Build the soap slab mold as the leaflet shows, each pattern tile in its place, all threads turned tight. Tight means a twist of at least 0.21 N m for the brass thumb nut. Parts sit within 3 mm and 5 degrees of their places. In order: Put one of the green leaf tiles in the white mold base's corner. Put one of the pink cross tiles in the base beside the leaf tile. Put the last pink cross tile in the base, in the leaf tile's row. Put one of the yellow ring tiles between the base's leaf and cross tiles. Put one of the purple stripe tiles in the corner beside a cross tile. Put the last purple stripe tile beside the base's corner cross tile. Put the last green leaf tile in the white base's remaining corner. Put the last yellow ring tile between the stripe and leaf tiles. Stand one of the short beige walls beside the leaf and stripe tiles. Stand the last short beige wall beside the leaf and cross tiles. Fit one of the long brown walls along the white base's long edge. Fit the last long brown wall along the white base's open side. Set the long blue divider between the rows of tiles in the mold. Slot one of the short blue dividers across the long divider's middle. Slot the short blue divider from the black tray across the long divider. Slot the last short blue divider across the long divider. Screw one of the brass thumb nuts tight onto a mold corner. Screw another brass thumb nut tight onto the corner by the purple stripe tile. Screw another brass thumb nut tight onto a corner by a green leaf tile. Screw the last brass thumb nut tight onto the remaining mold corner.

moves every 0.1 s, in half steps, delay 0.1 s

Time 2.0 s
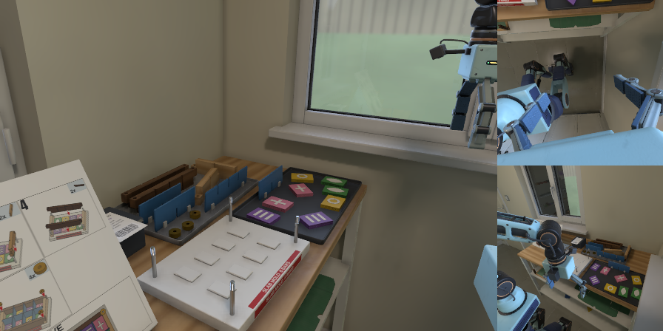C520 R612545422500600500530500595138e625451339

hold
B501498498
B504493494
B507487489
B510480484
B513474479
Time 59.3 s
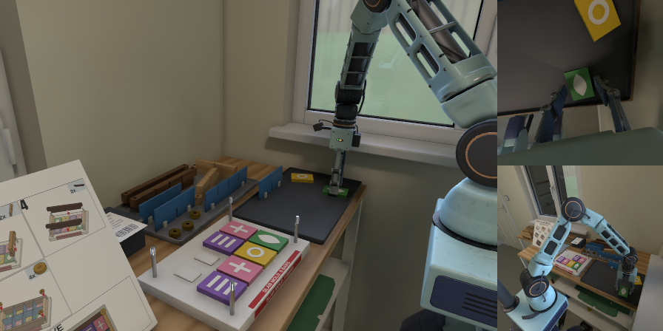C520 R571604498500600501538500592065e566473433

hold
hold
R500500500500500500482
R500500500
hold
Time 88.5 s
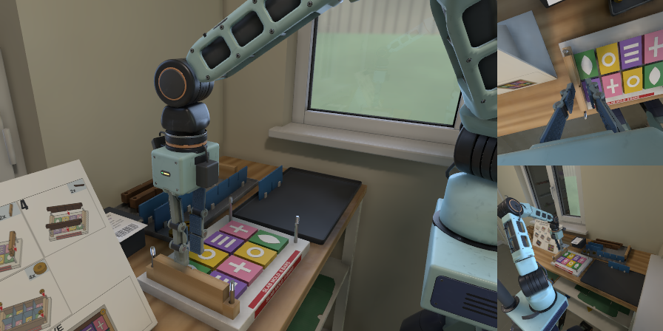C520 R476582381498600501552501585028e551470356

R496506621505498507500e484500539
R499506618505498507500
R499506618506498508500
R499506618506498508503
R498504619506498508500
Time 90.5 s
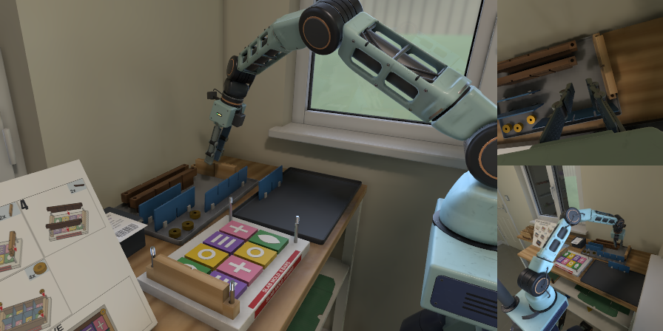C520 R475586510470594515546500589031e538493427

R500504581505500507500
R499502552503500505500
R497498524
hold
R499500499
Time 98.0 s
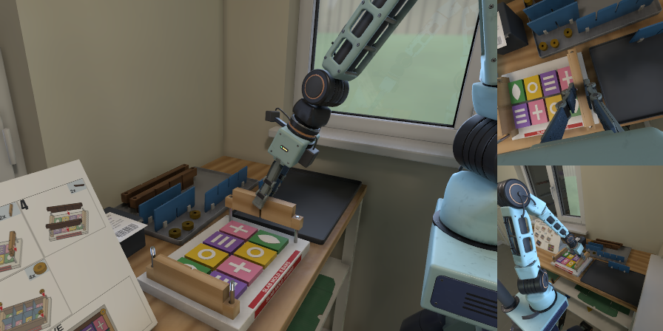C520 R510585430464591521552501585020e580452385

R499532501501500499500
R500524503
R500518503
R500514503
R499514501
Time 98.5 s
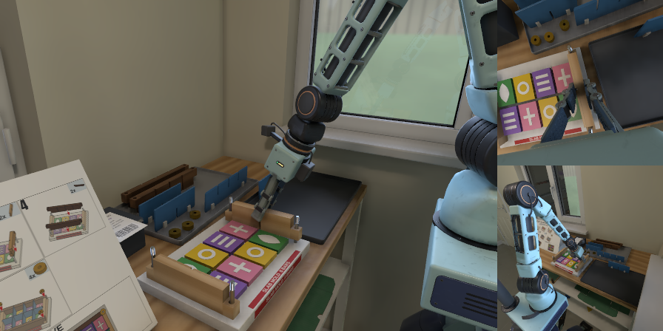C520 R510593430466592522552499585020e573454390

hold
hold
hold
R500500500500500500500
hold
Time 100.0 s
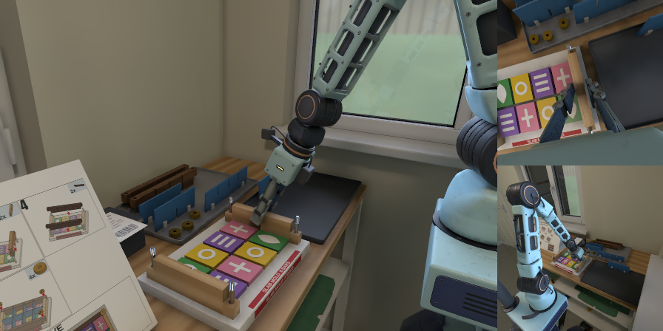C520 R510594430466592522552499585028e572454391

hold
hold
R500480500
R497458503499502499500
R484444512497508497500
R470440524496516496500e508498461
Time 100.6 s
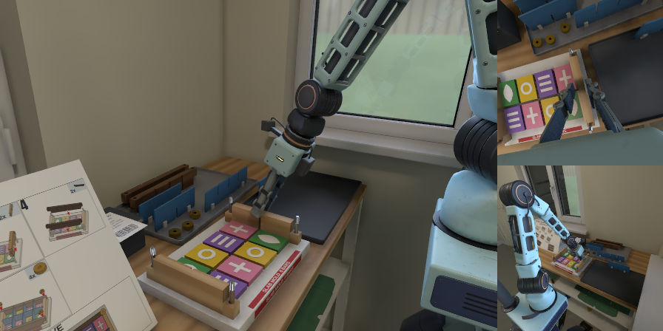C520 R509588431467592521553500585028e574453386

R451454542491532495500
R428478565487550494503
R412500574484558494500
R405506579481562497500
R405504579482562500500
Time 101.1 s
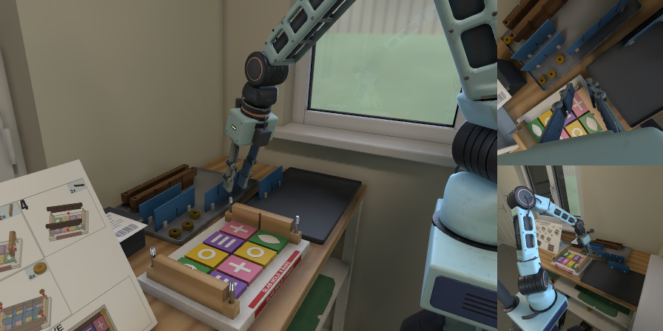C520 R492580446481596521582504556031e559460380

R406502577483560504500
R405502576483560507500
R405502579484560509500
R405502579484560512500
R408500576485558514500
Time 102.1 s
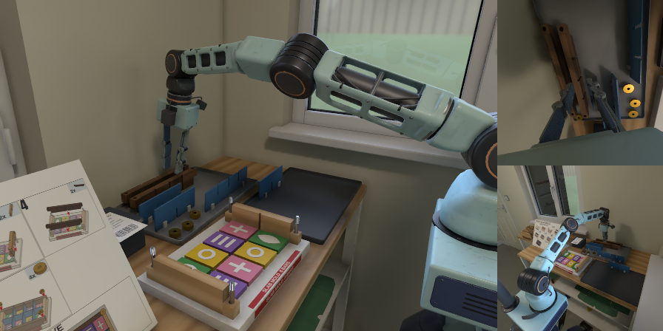C520 R447585483484598509588518457031e524511417

R492518503
R496502502501500501500
hold
hold
R500500500
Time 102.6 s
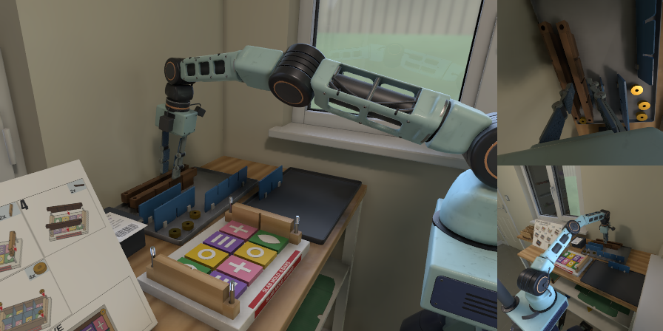C520 R446589484483598509587519456031e524516420

hold
hold
R497510500499500501503
R496520502
R496524502
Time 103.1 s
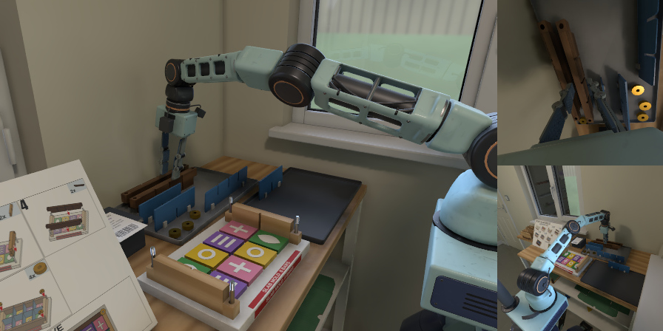C520 R445590484482598509587520456031e523516420

R494518500
R496510502
hold
hold
hold
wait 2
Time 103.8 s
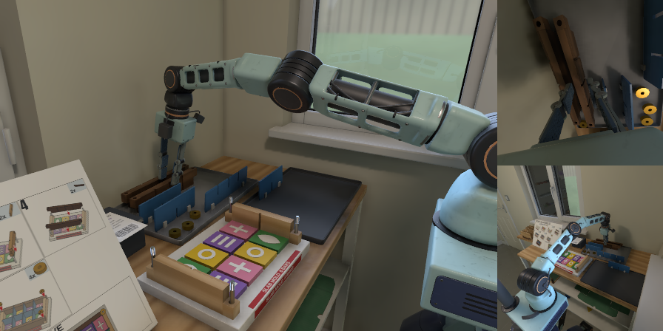C520 R444594484482598509587520456034e523519421

R500502500
R499508501
R499512501
R499512501
R497510500
R497510500
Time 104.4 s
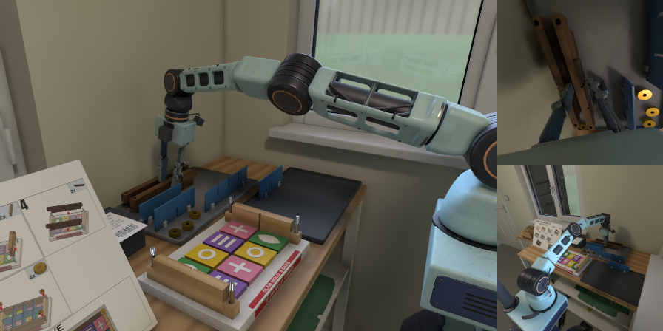C520 R444596485482598509587520456034e523520421

R499510501
R499512501
R497512500
R497510500
R497510500
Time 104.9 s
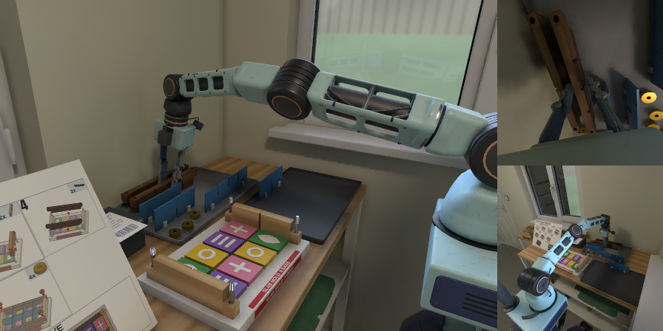C520 R443599485482598509587520456034e523523422

R499510501
R499508501
hold
R500502500
hold
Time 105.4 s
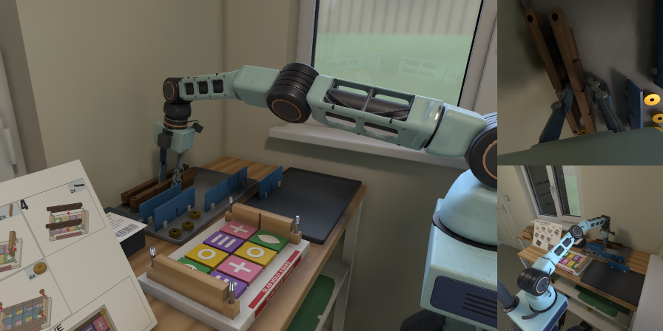C520 R443601485482598509587520456034e523525423

hold
R504500498
R507498495
R507498495
R503496497500500500493
hold
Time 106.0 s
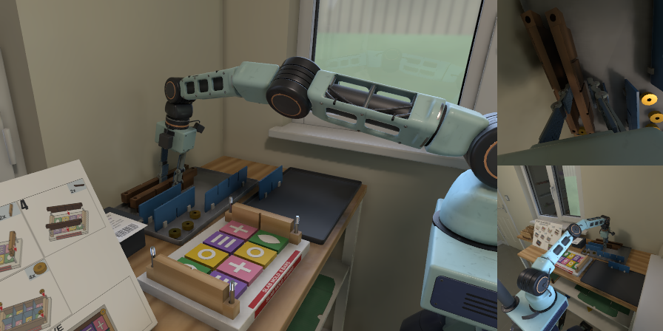C520 R444601484482598509587520456034e523522421

R500498500
hold
R501500501500500500494
R503498500
hold
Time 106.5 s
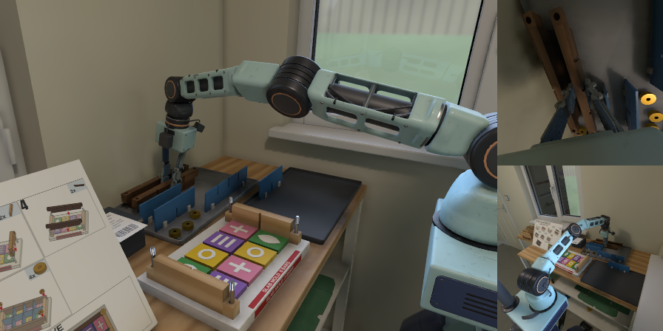C520 R444600485482598509587520456022e523521421

hold
R499500501500500500490
hold
R500500500
hold
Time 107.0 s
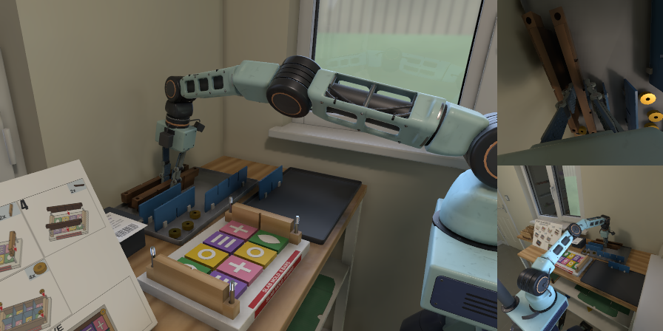C520 R444600484482598509587520456020e523521421

hold
hold
R500478500
R501452499
R504420490e502462483
R510406474
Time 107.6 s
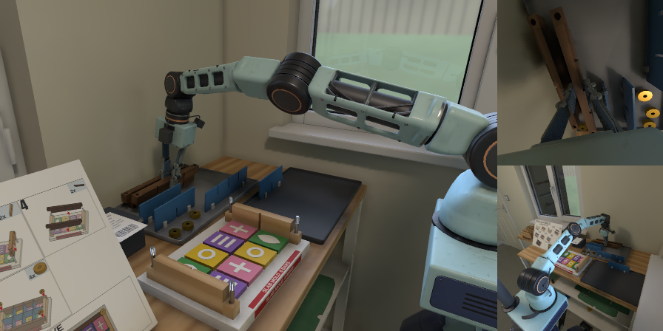C520 R444595484482598509587520456020e523519421

R522420442498502496500
R538446413497502492500
R544468394495502490500
R547482391495504490500
R548486390495504490500
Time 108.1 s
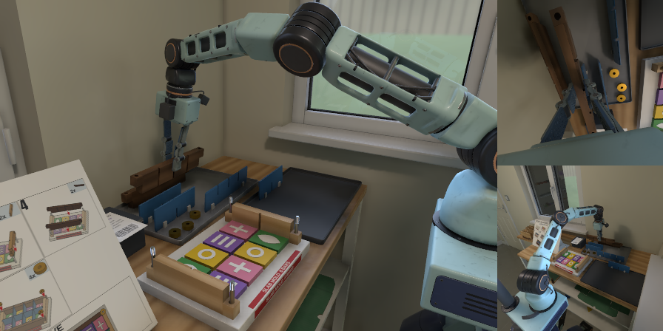C520 R452577467485599507587516454020e524498401

R547486391497504489500e524452414
R547486391494504489500e527458419
R548486390494502489500e533458425
R548484393495502490500
R547488391495504490500
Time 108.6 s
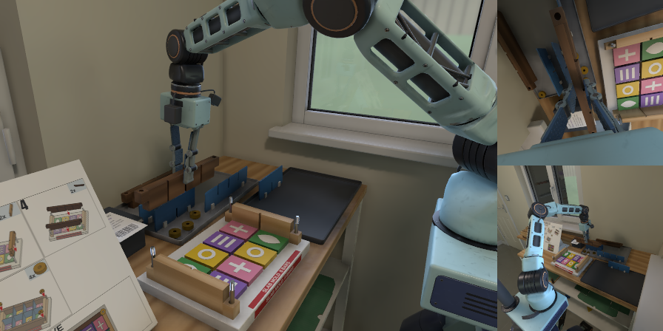C520 R464573437493600503587508450020e532482377

R540510404495504490500
R533536422497502492500
R520548454
R508542483499500499500
R501524499
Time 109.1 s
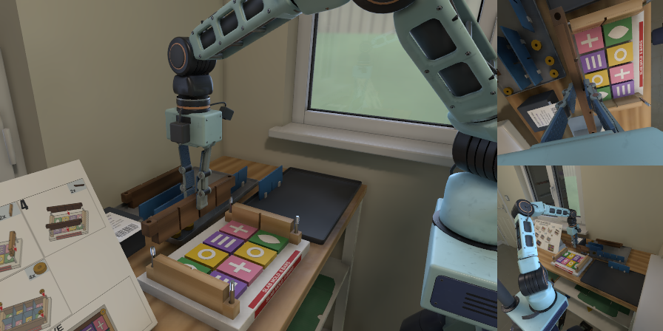C520 R474578414499600501586501448020e540477364

hold
hold
hold
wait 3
R501502501
R501506501501500501500
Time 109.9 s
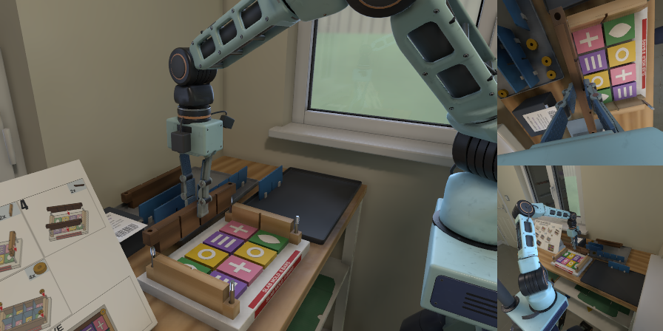C520 R474582414499600500586501448020e539478364

R502508504500500503500
R500510503
R500512503503502500500
R501512501
R501510501500500500500
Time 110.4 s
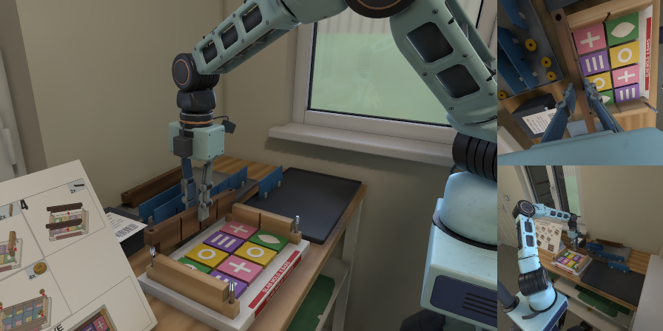C520 R474584415498600501585502448020e539478365

R500508503496500502500
R499508504494500500500
hold
hold
hold
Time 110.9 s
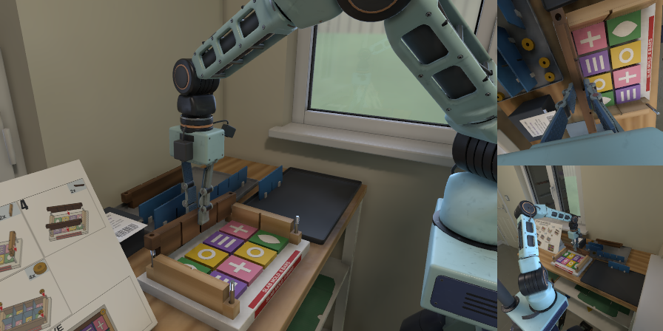C520 R474586415498600498585501448020e537479366

R500494503
R501490501504500498500e501504487
R500484500507500498500
R500482500508500497500
R500484500505500497500
R500490500504500498500
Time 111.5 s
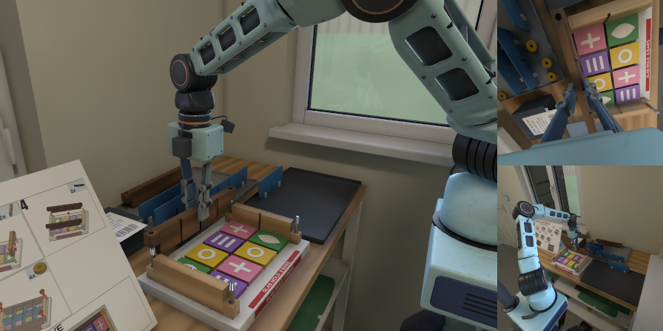C520 R474584415499600502585502448020e538479363

R500494500
R501496499501500499500
hold
hold
hold
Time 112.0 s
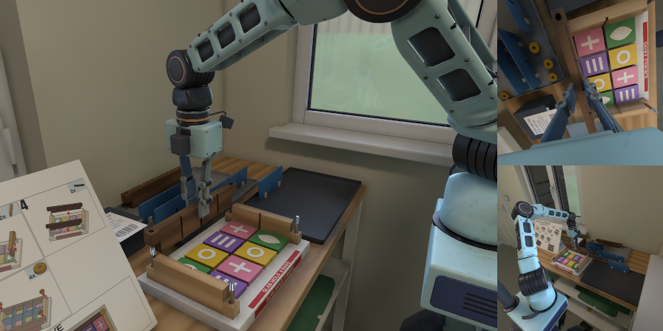C520 R474582415501600504585502448020e538479362

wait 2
R499502499499500501500
R500506497
R500510497
R500510497
R500510500
R500510500497500500500
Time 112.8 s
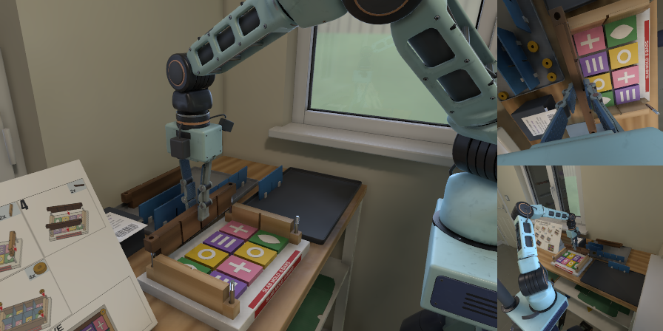C520 R474584414500600504585502448020e538480362

R499512499499500499500
R497512500501500496500
R500500500500500500500
R501502501
hold
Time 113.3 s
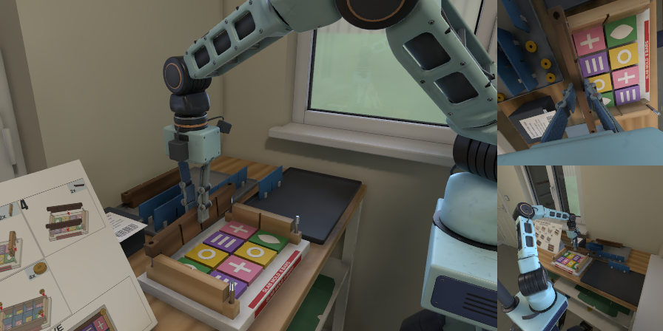C520 R474585415502600504586500448020e537481362

hold
hold
hold
R501496501497500503500
R501492501493500505500
R503484503492500506500
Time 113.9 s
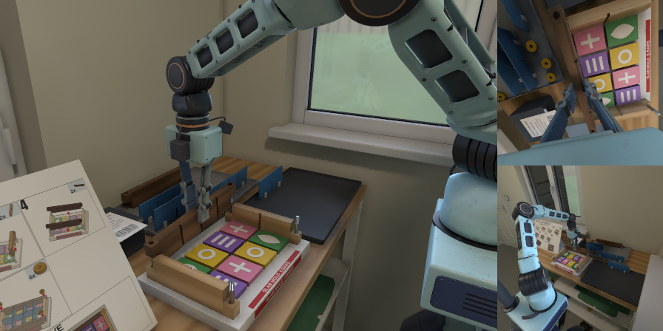C520 R474585415500600503586501448020e538480362

R501482501492500506500
R501482501492500506500
R501486501493500505500
hold
hold
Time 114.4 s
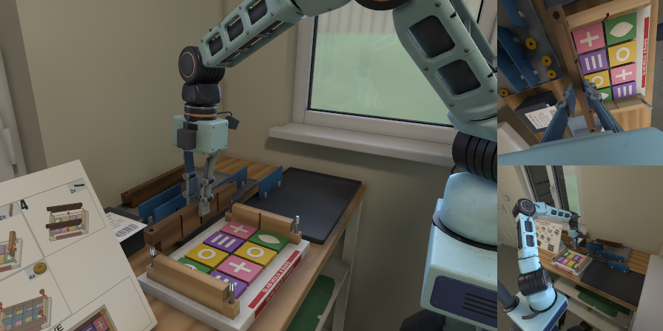C520 R475581415495600495585502448020e541476367

hold
R500498500
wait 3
R500502500
R500506500
R500510500497500500500
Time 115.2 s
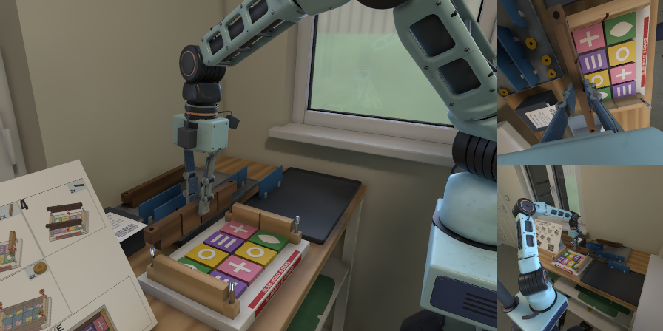C520 R475581415495600495585502448020e541476367

R500510500
R500510500
R500510500
R500510500
R500510500
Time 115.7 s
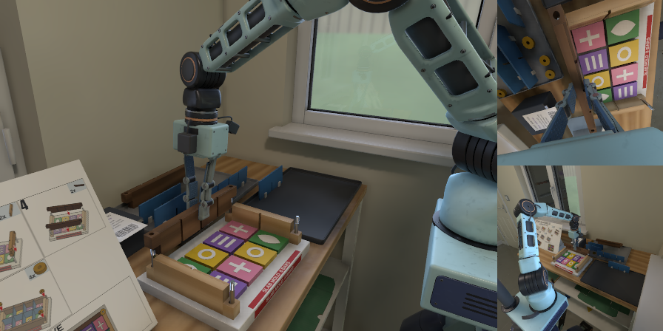C520 R475584415495600494586502448020e539477368

R500508503497500500500
R499508504496500502500
R499506504496500502500
hold
hold
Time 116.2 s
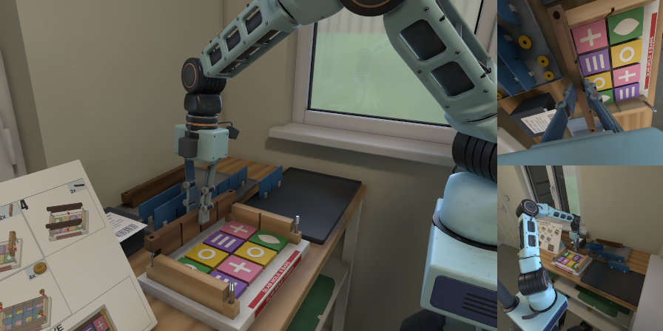C520 R475587415494599492585501448020e538478370

hold
R500502503
R499506501
R497510503
R497510503
R497510503
